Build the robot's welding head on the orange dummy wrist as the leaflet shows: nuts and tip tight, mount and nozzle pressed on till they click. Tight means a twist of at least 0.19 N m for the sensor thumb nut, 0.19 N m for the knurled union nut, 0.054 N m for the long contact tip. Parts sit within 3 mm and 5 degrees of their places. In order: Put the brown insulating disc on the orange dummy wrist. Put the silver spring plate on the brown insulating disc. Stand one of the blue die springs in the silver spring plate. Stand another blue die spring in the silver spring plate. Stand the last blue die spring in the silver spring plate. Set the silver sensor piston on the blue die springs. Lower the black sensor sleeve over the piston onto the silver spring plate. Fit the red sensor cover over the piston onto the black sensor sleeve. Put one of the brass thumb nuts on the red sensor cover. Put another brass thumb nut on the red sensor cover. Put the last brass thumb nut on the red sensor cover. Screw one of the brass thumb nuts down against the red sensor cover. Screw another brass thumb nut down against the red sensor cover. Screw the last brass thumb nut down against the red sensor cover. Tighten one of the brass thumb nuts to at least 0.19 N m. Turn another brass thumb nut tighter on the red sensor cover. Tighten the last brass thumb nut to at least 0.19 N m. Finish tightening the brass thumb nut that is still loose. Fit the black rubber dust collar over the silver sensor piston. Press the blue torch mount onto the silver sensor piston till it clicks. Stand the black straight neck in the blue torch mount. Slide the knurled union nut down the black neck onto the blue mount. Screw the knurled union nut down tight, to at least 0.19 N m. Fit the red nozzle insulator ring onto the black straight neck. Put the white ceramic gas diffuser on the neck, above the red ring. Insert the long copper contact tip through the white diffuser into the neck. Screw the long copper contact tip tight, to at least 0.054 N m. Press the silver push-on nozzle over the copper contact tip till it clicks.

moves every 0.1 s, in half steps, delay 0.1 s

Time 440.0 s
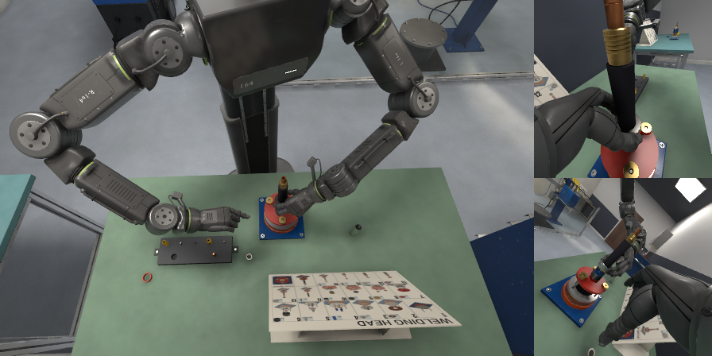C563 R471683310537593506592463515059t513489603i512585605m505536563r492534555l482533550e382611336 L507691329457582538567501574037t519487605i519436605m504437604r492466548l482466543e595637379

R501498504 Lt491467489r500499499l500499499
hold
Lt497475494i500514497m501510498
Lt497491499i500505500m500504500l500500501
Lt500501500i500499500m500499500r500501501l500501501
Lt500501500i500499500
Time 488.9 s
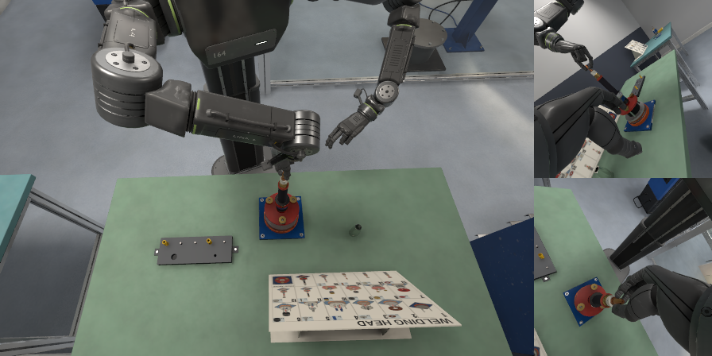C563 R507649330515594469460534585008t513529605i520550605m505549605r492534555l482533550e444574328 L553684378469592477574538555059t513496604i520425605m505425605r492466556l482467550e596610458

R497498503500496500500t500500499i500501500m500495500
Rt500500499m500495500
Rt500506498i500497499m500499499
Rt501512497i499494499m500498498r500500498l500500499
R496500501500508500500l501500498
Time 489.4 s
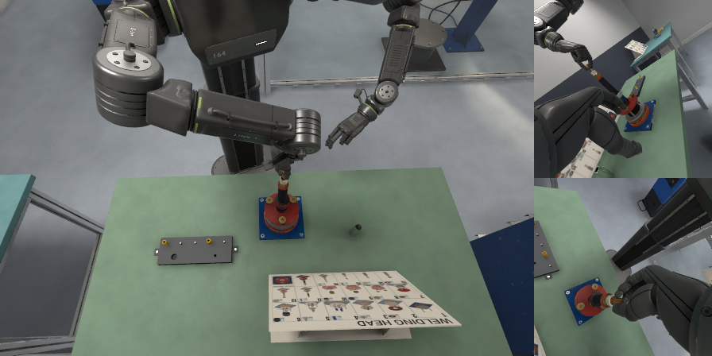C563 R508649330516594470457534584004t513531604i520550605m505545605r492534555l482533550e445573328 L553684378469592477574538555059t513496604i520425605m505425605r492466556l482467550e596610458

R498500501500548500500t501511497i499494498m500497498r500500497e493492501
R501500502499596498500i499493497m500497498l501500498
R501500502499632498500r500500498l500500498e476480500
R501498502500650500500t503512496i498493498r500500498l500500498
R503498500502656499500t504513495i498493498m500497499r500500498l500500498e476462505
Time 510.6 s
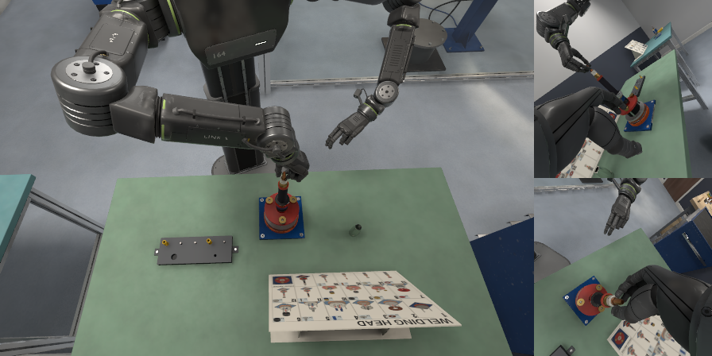C563 R507649330467594487588535532014t513526605i520552605m505552605r492533556l482532550e431575326 L553684378469592477574538555059t513496604i520425605m505425605r492466556l482467550e596610458

R494498505502340499500
R494498505502340499500e546506505
R494500505500340500500e560466514
R494498502500342500500e566440522
R493498501500350500500t500504500i500497500m500497500e558448521
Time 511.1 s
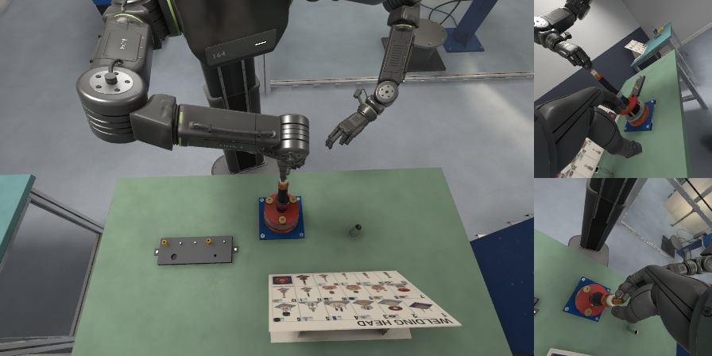C563 R507649330496594465512535593014t513526605i520552605m505552605r492533556l482532550e437580325 L553684378469592477574538555059t513496604i520425605m505425605r492466556l482467550e596610458

R494498500500390500500t500506500i500494500m500495500
R494498500t500506500m500494500
Rt500506500i500497500m500494500
Rt500501499i500499499m500494499
Rt500506498i499495499m500498499
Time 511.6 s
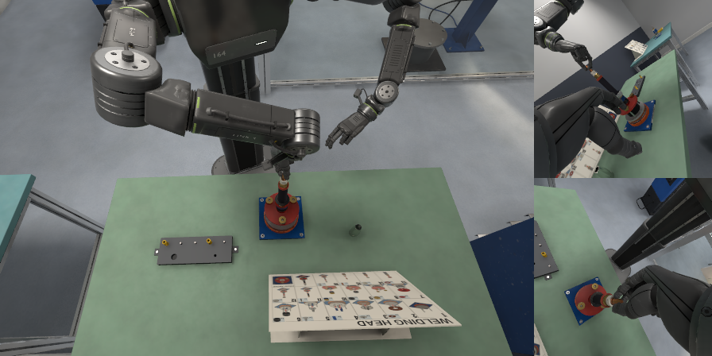C563 R507649330516594469459535584005t513530606i520549606m506547606r492533556l482532550e444573328 L553684378469592477574538555059t513496604i520425605m505425605r492466556l482467550e596610458

Rt501512496i499493498m499496497r500501498l500501499
Rt501514495i498492497r500500497l500500498
R497500503500506500500i498492497m500496498l501500498
R498500501500548500500t501512496i498492497r500500498l501500498e498492501
R500498503500594500500m500496498r500500498l501500498
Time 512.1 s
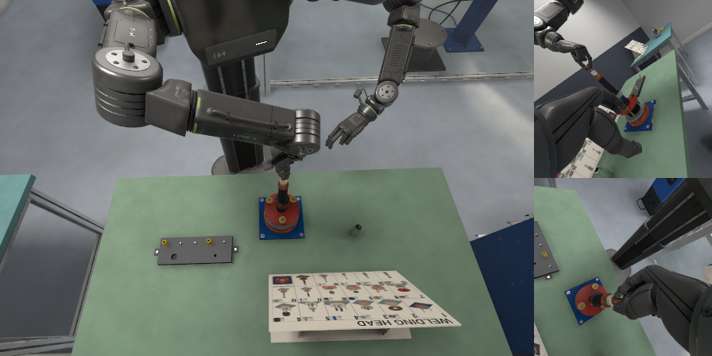C563 R507649330515594469460535585002t512532604i520548606m505545605r492534553l483533548e444573328 L553684378469592477574538555059t513496604i520425605m505425605r492466556l482467550e596610458

R501498502500632500500r500500498l500500498e479480500
R503498500500650500500t502513495m499495497r500500498l500500498
R502498499502656499500t502515495i498491497m500494497r500500498l500500498e476462505
R502498499500658497500t502516494m500494497r500500498
R502498499500660497500r500501498l500501499e479452513
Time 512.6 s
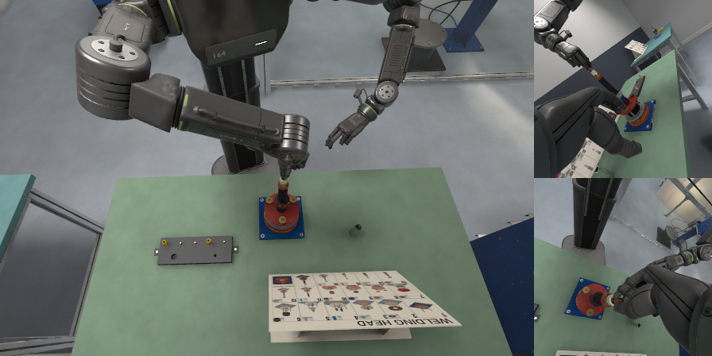C563 R507649329484594469541535584000t512533604i521548606m505544604r492534550l482533545e441569328 L553684378469592477574538555059t513496604i520425605m505425605r492466556l482467550e596610458

R500498497500660497500i497490496l500501499e475466508
R500498497500660497500e474480504
R497498497500660497500e475494498
R497498497500660497500r500501499l500501499e484494500
R497498497499660496500e498488504
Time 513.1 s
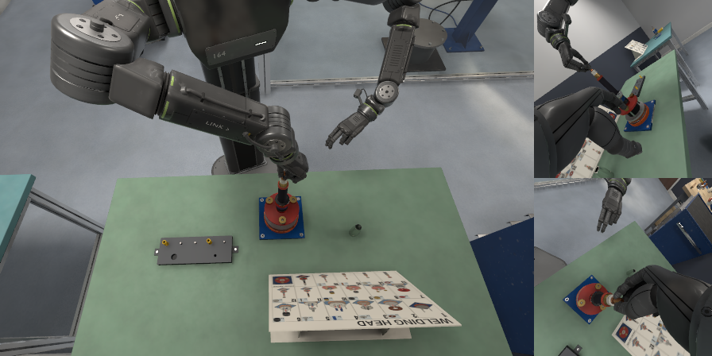C563 R507649329464593499593536502000t512533604i521548606m505544604r492534548l482534544e436563330 L553684378469592477574538555059t513496604i520425605m505425605r492466556l482467550e596610458

R497498497499660496500e508492503
R496498498497660497500
R496498498499660498500
R495498497499660498500
R493498498497660500500e535510504
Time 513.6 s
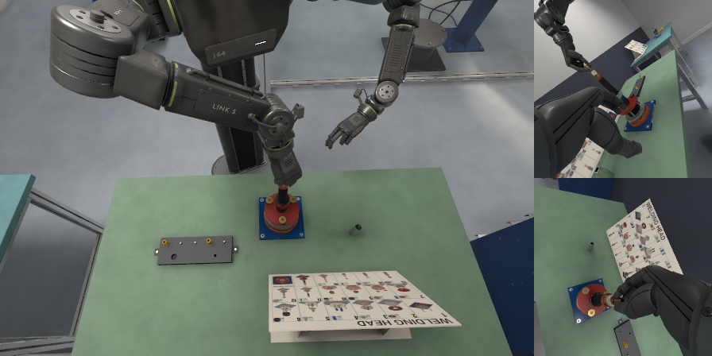C563 R507649330484594531545535418000t512533604i521548606m505544604r492535548l482535543e438560331 L553684378469592477574538555059t513496604i520425605m505425605r492466556l482467550e596610458

R493498501498660501500
R491498502498660501500
R493498504498652501500e545500512
R493498504498612501500e539492514
Re526490512
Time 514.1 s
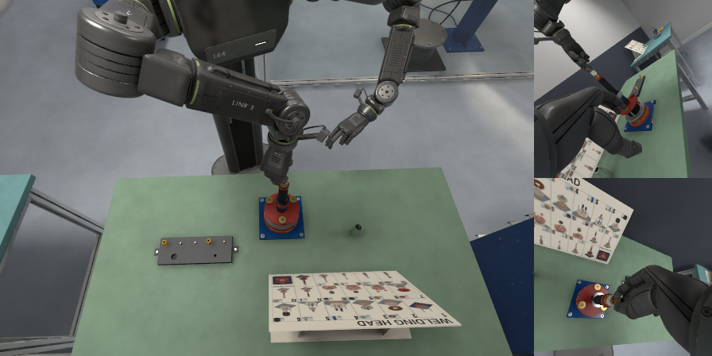C563 R507649330519594529450534420000t512533604i521548606m505544604r492535548l482535543e445562332 L553684378469592477574538555059t513496604i520425605m505425605r492466556l482467550e596610458

hold
hold
hold
hold
R498498504502498499500r499501499
R500498503503488500500t502509496i498494497m500498498r499500501l500500501
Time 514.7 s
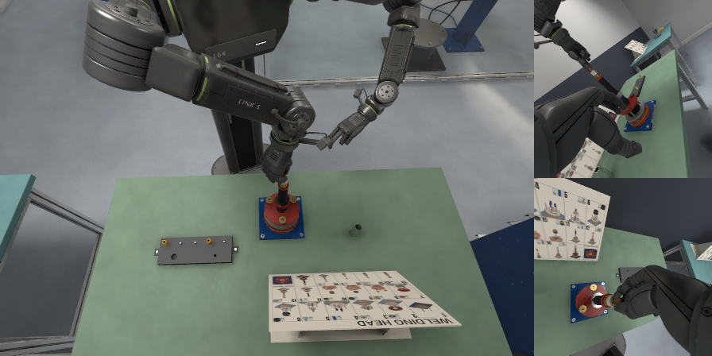C563 R507649330523594524436534431000t512533604i521548606m505544604r492535548l482535543e448560333 L553684378469592477574538555059t513496604i520425605m505425605r492466556l482467550e596610458

R500498503503446500500t501500499i499500499m500504500r500499505l501499505
R500498500502402499500t501494500i499504499m500507501l500499504
R500498500502368499500t501493501m500508502r500499506l500499505e451524477
R503498500499352498500t500493501i499502500m500507502
R503498500499344498500t500497500m500505501l500499502
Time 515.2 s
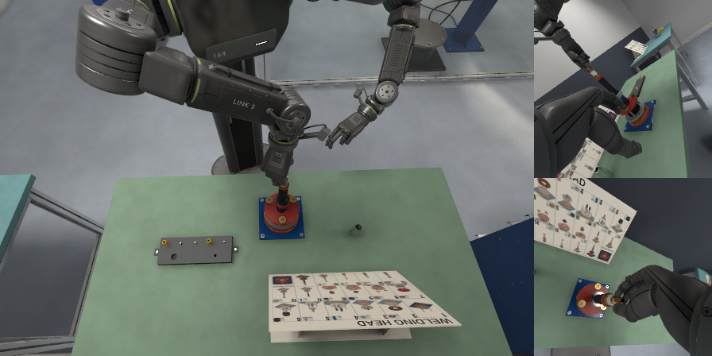C563 R507649330511594533469535412009t513529604i520552605m505550605r492534553l482534547e444562332 L553684378469592477574538555059t513496604i520425605m505425605r492466556l482467550e596610458

R501498502499342498500t500499500m500501500r500500501l500500501e452522484
R501498504499342498500
R501498504500342497500m500498500
R501498504500342497500e467534486
R498498504500342497500
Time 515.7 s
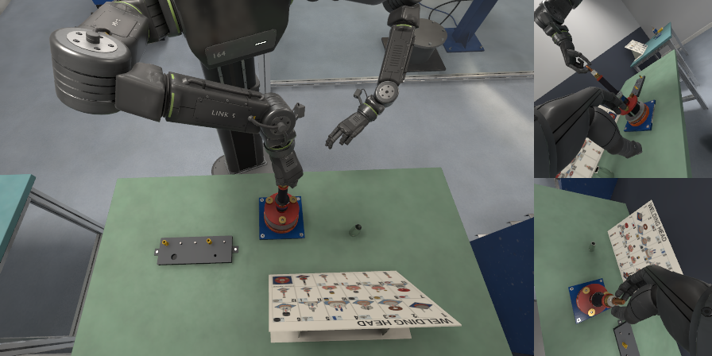C563 R507649330476594526563535431015t513526605i520553606m505553606r492534555l482533550e434567328 L553684378469592477574538555059t513496604i520425605m505425605r492466556l482467550e596610458

R498498504500342497500
R498500504500342497500
R497500505500342497500e504556489
R497500505500342497500
R495498507500340497500e529540496
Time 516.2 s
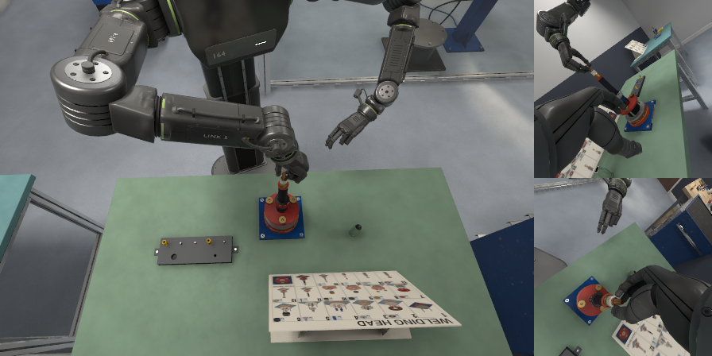C563 R507649330466594492591535523014t513526605i520553606m505552606r492534555l482533550e431576325 L553684378469592477574538555059t513496604i520425605m505425605r492466556l482467550e596610458

R494498505502340499500e537530500
R494498505502340499500e548498506
R494498505502340499500e560466514
R494498502502340499500e568438523
R493498501502350499500t500503500i500496500m500496500e559446523
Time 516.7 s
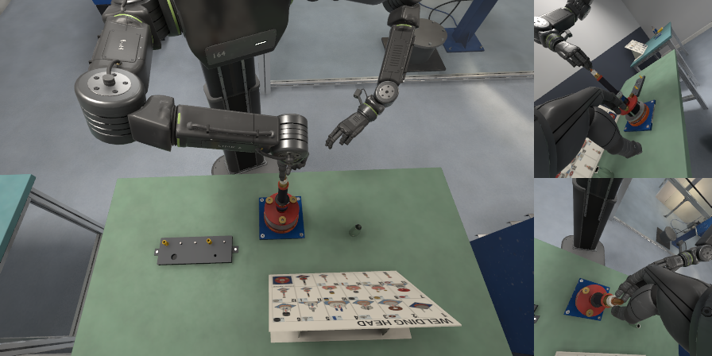C563 R507649330492594467522534591014t513526605i520553606m505552606r492534555l482533550e438579326 L553684378469592477574538555059t513496604i520425605m505425605r492466556l482467550e596610458

R494498500500390500500t500505500i500494500m500494500
Rt500505500i500494500m500494500
R494498500500472500500t500505500i500493499m500494499
Rt500503499i500497499m500498499
Rt500507497i499495498m500498498r500500499l501500499
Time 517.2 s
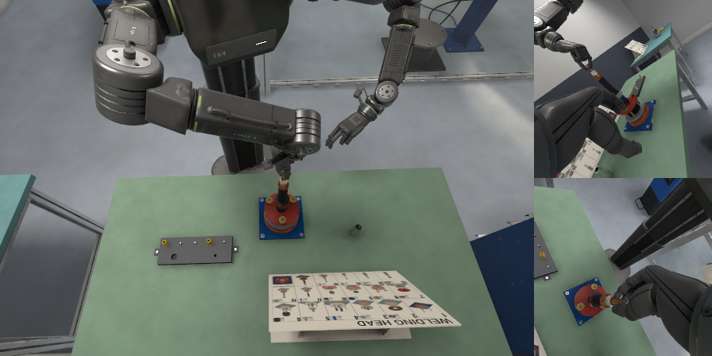C563 R508649330515594470459534585005t513529605i520548606m505546606r492534555l482533550e445573328 L553684378469592477574538555059t513496604i520425605m505425605r492466556l482467550e596610458

Rt501511496i498494498m500497498r500500497l501500498
hold
R498498501500508500500i498493497m500496498l500500498
R498498501500550500500r500500498l500500498e497496500
R501500502500596500500r500500498
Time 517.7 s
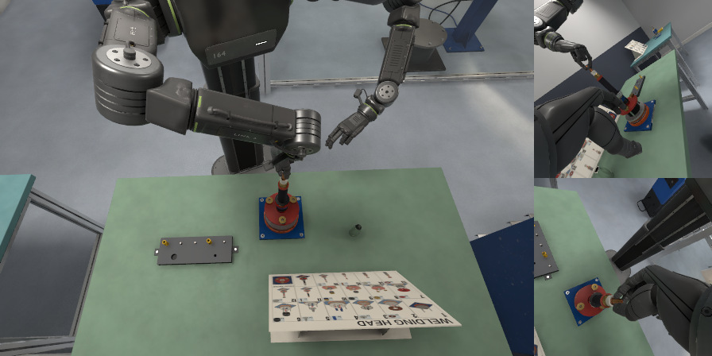C563 R507649330515594470458534584003t513531604i520548606m505545605r492534553l482533548e445573328 L553684378469592477574538555059t513496604i520425605m505425605r492466556l482467550e596610458

R501498502500632500500r500500498l501501498e479480500
R501498502500650500500t502511497i499493498r500500498
R503498500500656500500t502512496i499492498r500500498l500500498e477460507
R502498499500658500500t502514495i498491497m499495498r500501498l500500498e474462507
R502498499502660499500t503514495e477458510
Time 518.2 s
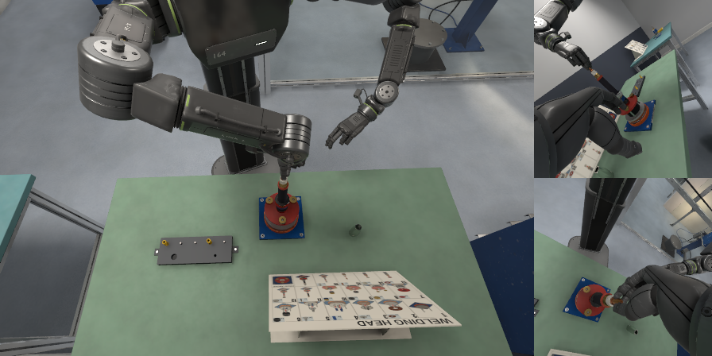C563 R507649330488594468532535588002t512531604i520548606m506544604r492534550l482534545e441569329 L553684378469592477574538555059t513496604i520425605m505425605r492466556l482467550e596610458

R500498497502660499500t504514495i498490496m499495498r500501499l500501499e477468507
R499498496500660497500i498490496r500501499e474478504
R497498497500658497500e477488501
R499498498500658497500t505514495i497490496m500498500e483496499
R499498498500660497500e494498500
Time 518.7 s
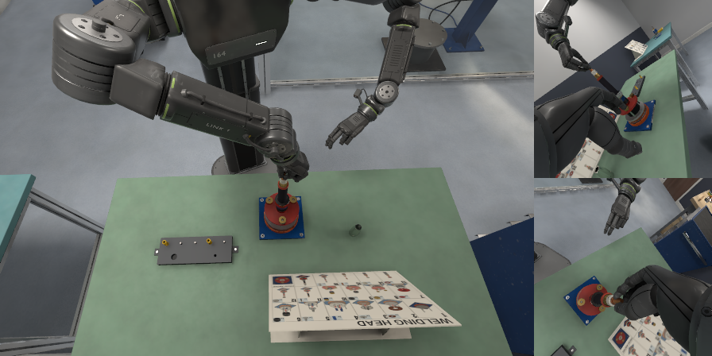C563 R507649330465594496593535512000t511533604i521547606m504542604r492535548l482535543e436563330 L553684378469592477574538555059t513496604i520425605m505425605r492466556l482467550e596610458

R497498497499660498500e508494503
R496498498499660498500
R496498498497660500500
R494498500497660500500e538492510
R493498501498660501500t506513495i497488496r499501499e537510503
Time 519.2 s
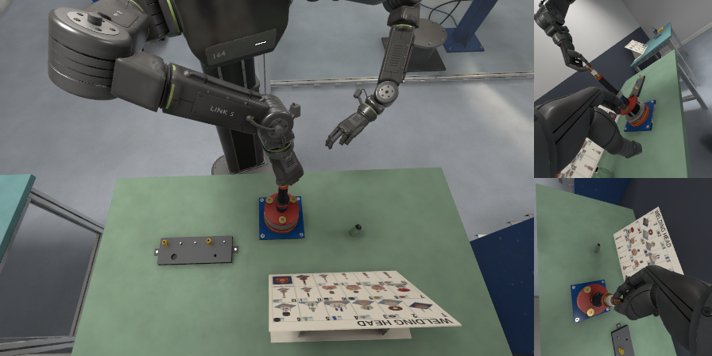C563 R507649330480594529554535424000t511533604i521547606m504542604r492535548l482535543e437561331 L553684378469592477574538555059t513496604i520425605m505425605r492466556l482467550e596610458

R493498501498660501500e531526497
R491498502500660503500e539518503
R491498502500652503500e545508509
R493498504500612503500t507514495i497488495e538500510
hold
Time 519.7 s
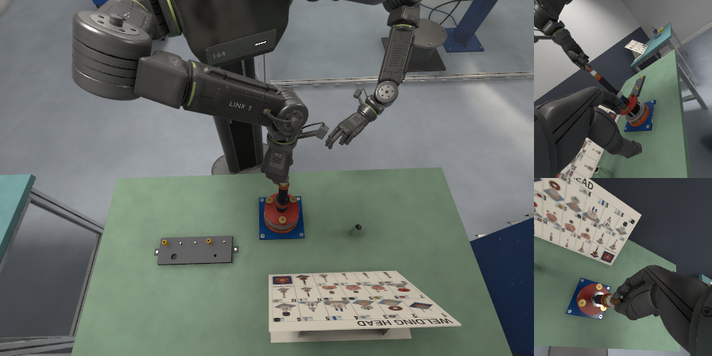C563 R507649330516594531458535416000t511533604i521547606m504542605r491536547l482535543e444562331 L553684378469592477574538555059t513496604i520425605m505425605r492466556l482467550e596610458

R497498503498528501500
Rt503508497i497494497m500498498
R496498501
hold
Rt503508497
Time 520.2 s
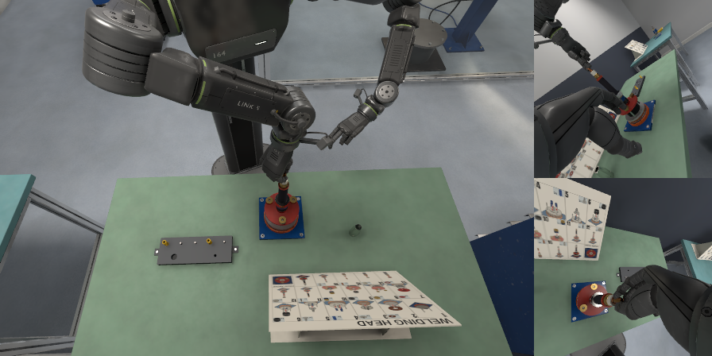C563 R508649330524594525436534431000t510534604i521548606m505541604r491536547l482535543e447562332 L553684378469592477574538555059t513496604i520425605m505425605r492466556l482467550e596610458

hold
hold
hold
R495498504
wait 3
R497498500501498502500m500498499
R499498498501488502500t503504498i498495498m500501500r500500501l500500501
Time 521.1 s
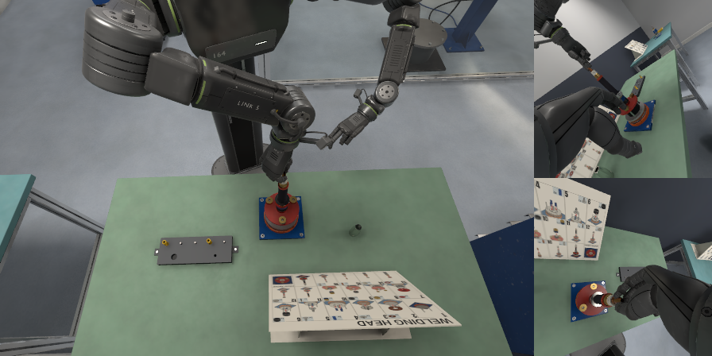C563 R507649330524594525436534431000t510534603i521548606m505542604r491536547l482535543e447562332 L553684378469592477574538555059t513496604i520425605m505425605r492466556l482467550e596610458

R499498498500448500500t503498500i499500499m501506501r500499503l500499503
R502498499502402499500t502493501i500503499m501510501r501497506l501498506e472502492
R500498500502368499500t502493501i499503499m501510501r501498506
R502498499502350499500m501510502e455504488
R503498500499344498500i499501500m500507502r500500503
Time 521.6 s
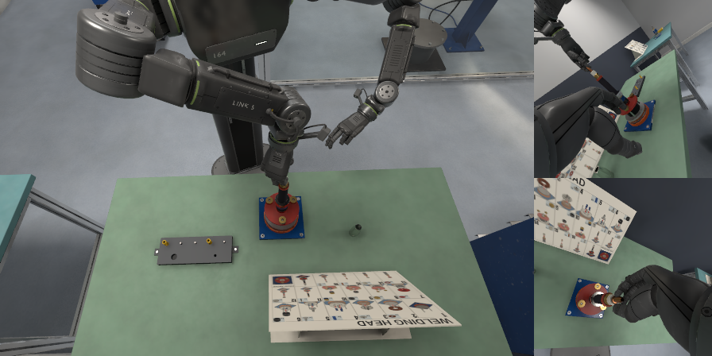C563 R507649330511594533469535412010t512528604i521552605m505549604r492534553l482533548e444562331 L553684378469592477574538555059t513496604i520425605m505425605r492466556l482467550e596610458

R501498502499342498500m500502501l500500501
R501498504499342498500i500500501m500499500e454524484
R501500504500342497500
R500500506500342497500i500499500m500498500
R500498503500342497500e473546484
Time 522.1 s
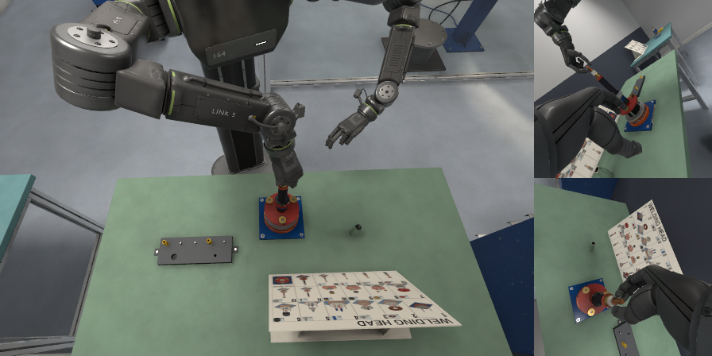C563 R507649330476593526563536431015t513526604i520553606m506554605r492534555l482533550e435566329 L553684378469592477574538555059t513496604i520425605m505425605r492466556l482467550e596610458

R498498504500342497500
R498500504500342497500
R497500505502342496500e502558487
R497500505502342496500
R494498505502342499500
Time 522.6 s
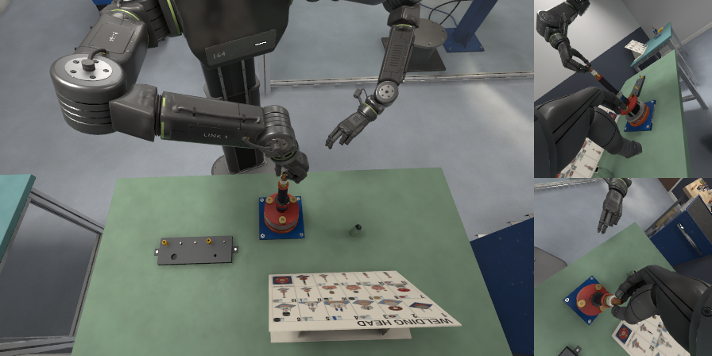C563 R507649330466594491591535523014t513526604i520552605m505552606r492534555l482533550e431576326 L553684378469592477574538555059t513496604i520425605m505425605r492466556l482467550e596610458

R494500505502340499500e533542498
R494498505502340499500e545502506
R494498505502340499500e561460516
R494498502502340499500e568436523
R493498501500350500500t500502500i500497500m500496500e563440524
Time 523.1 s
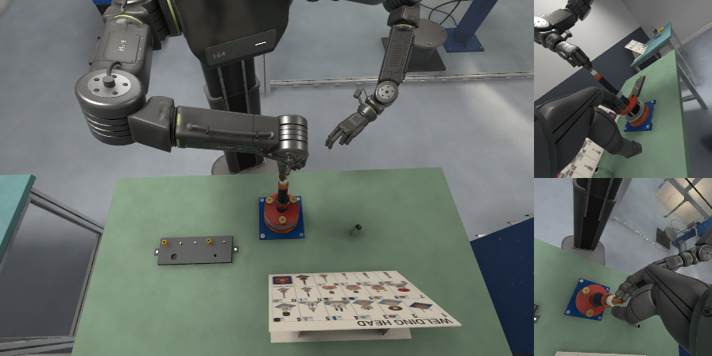C563 R507649330492594467522534591014t513526604i520552605m505552606r492534555l482533550e437580325 L553684378469592477574538555059t513496604i520425605m505425605r492466556l482467550e596610458

R494498500500390500500t500504500i500495500m500494500
Ri500495500m500494500
Rt500504500i500499499m500494499
R496498501500490500500t500501500i500498499m500498499
Rt500507498i499494498m499497498r500500499
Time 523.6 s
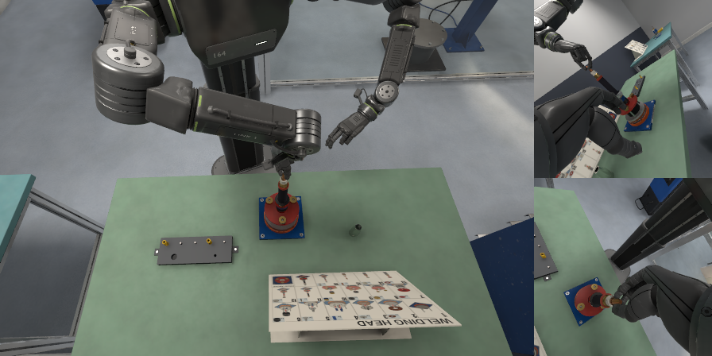C563 R508649330515594470459534585006t513529605i520549606m506546606r492534555l482533550e445572328 L553684378469592477574538555059t513496604i520425605m505425605r492466556l482467550e596610458

Rt501512495i499491497m499495497r500500497l500500498
Rt501514495i498491497l501500498
R497500500500506500500i498491497m500496498
R497498500500534500500i498490497r500500498l501500498e498494501
R499498498500568500500t502513495m500497499r500500498
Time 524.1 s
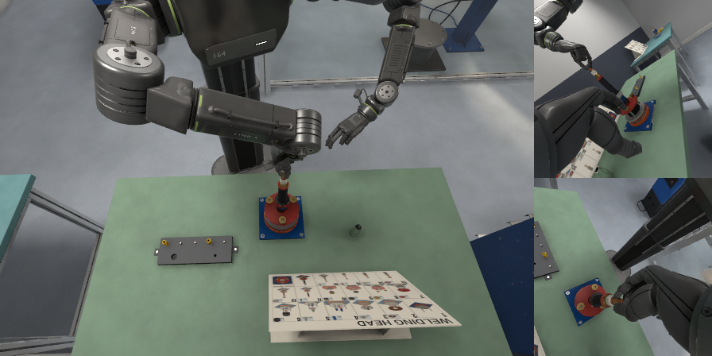C563 R508649330515594470458534584001t512532604i520548605m505543604r492534553l483533548e445572328 L553684378469592477574538555059t513496604i520425605m505425605r492466556l482467550e596610458

R502498499500592500500i498489496r500500498l500500498e487486500
R500498500500604500500t503515494i497490496m500495497r500500498l500500498
R500498500500608500500t503516494i497490496m500494497r500500498
R500498500500610500500t504517493i497489496r500500498l500500498e481474503
R500498500499612498500
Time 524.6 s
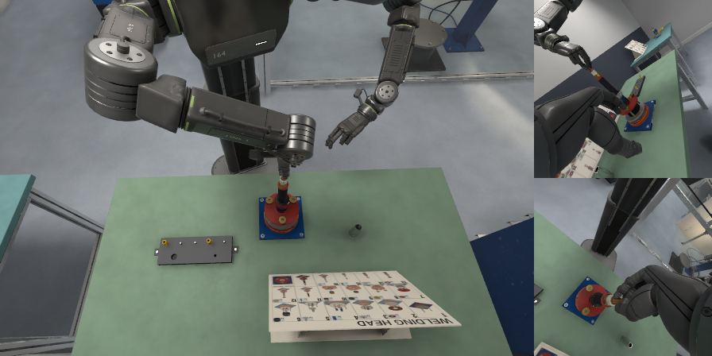C563 R507649329496594466510534594000t510533603i521547606m505541603r492533550l483533545e443570328 L553684378469592477574538555059t513496604i520425605m505425605r492466556l482467550e596610458

R500498500499606498500t505517493i496488496m499494497r499501499l500501499e479478503
R498498501500578497500m499493497
R496498501502544499500
R496498501t505511496i497491496m499495498r500501499l500501499
Rt505513495i497490496
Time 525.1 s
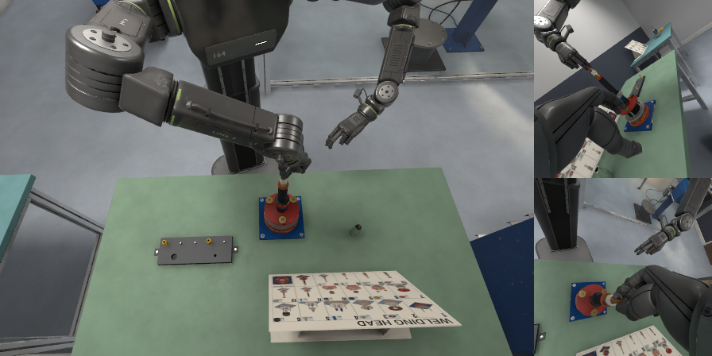C563 R507649329477594475562534570000t509534603i521547606m506541604r491534548l482534544e439566329 L553684378469592477574538555059t513496604i520425605m505425605r492466556l482467550e596610458

Rt505516494i496489496m499494497r500501499
Rt506518493i496489495m499492496r500501499
Rt506517493m500493496
Rt505511496i498493497m501497498r500500501l500500501
Rt505500500i499501499m502505500r500499505l501499505
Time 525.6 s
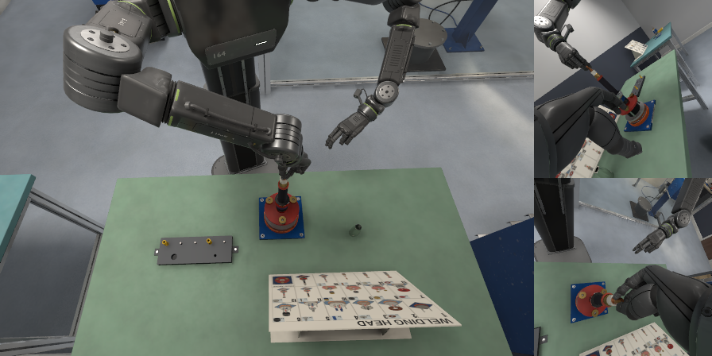C563 R507649329476594476564534569000t508535603i521546606m503541604r492535547l482535543e439566329 L553684378469592477574538555059t513496604i520425605m505425605r492466556l482467550e596610458

Rt503492501i500505499m500511501l500499504
Rt503490502i500506500m500512502l500499505
Ri499504499m500512502r500500502
Rt500496500i498503499m501510502l501499502
Rt500499500i498502500m501509502r500500502l500500501
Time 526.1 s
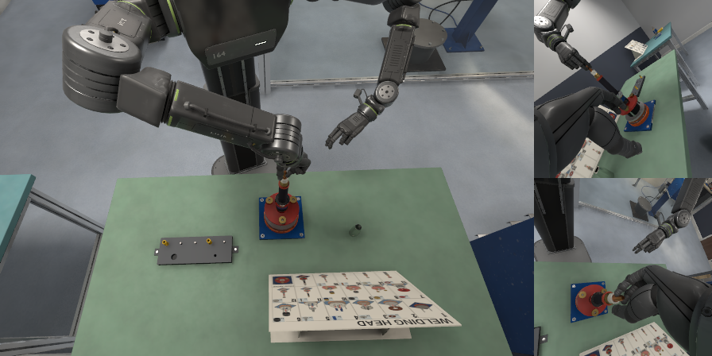C563 R507648329477594476564534569012t512526605i522553605m505550604r492534552l482533549e438566329 L553684378469592477574538555059t513496604i520425605m505425605r492466556l482467550e596610458

R498498501i499500501m500500501l500500501
R497490500m500497500r500500502
R497482500i500498500
R496474501
R497470503m500499500
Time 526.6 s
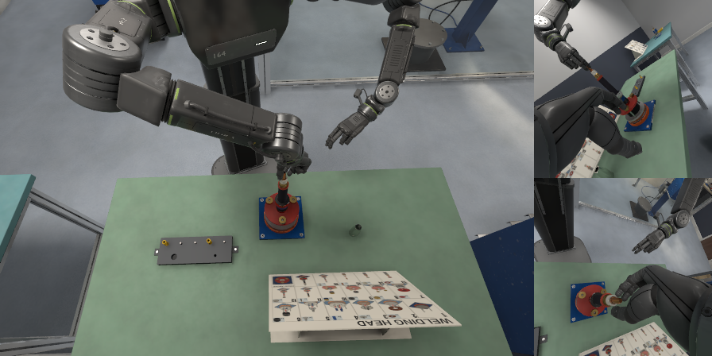C563 R507647329477594476564534569016t512525605i520553606m505554606r492534555l482533550e438566329 L553684378469592477574538555059t513496604i520425605m505425605r492466556l482467550e596610458

R497470503
R498470501
hold
R496488501
hold
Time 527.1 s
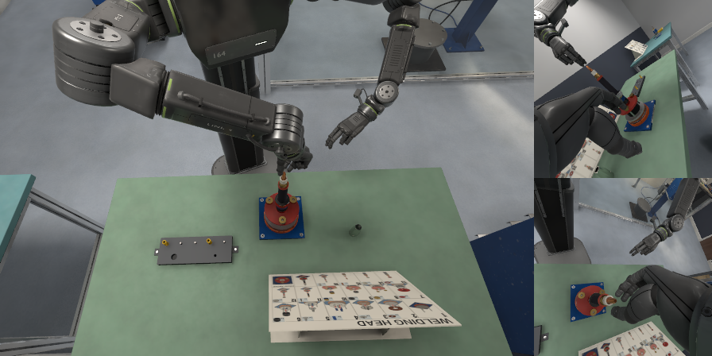C563 R507642329477594476564534569015t512525605i520553605m505553606r492534555l482533550e437563330 L553684378469592477574538555059t513496604i520425605m505425605r492466556l482467550e596610458

hold
hold
R497512503
R497526503497500500500
R497538503
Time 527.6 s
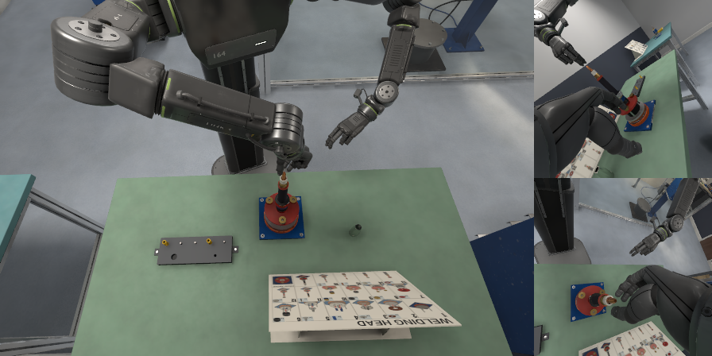C563 R507642329477594476564534569015t512525605i520553605m505553606r492534555l482533550e437563330 L553684378469592477574538555059t513496604i520425605m505425605r492466556l482467550e596610458

R497540503t500504500i500497500m500497500
R498530501t500506500i500495500m500494500
Rt500506500i500495500
Rt500506500i500494500m500494500
R497502503t500502499i500499499m500499499
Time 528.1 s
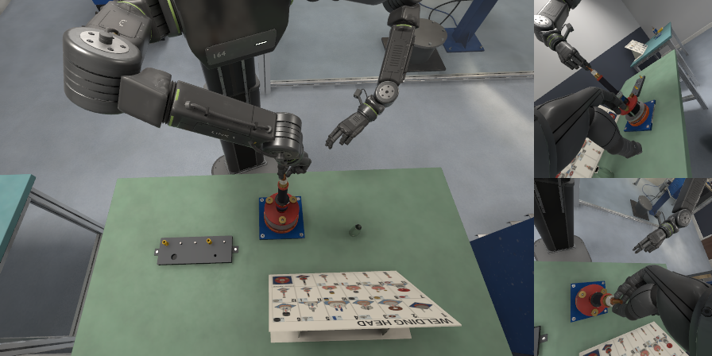C563 R507649330476594475564535569006t512530605i520548606m505548606r492534555l482533550e438566329 L553684378469592477574538555059t513496604i520425605m505425605r492466556l482467550e596610458

Rt501510496i499497498m499496497r500500499l501500499
Rt502518492i498494497m499493496r500500498l501500498
Rt503522491i498491497m499490495
R497500500500506500500t502519492r500500498l500500498e503494503
R497498500500534500500t502515494m500495498r500500498l500500498e501482507
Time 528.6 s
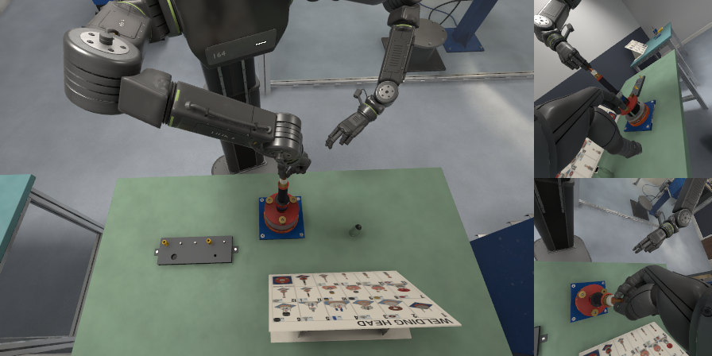C563 R507649330477594475564534569001t512533604i520548605m504544604r492534553l483533548e438567329 L553684378469592477574538555059t513496604i520425605m505425605r492466556l482467550e596610458

R496498498500568500500t502513495i498491497m501498499r500500498e492478507
R496498498500592500500t502512496i498492497m501499500r500500498l501500498e485480505
R496498498499604498500t502513495m500498499r500500498e484482503
R496500498500608497500t503516493m500494497r500500498l500500498e483490502
R496500498500612497500t504518492i498491496r500500498l500500498e483498499
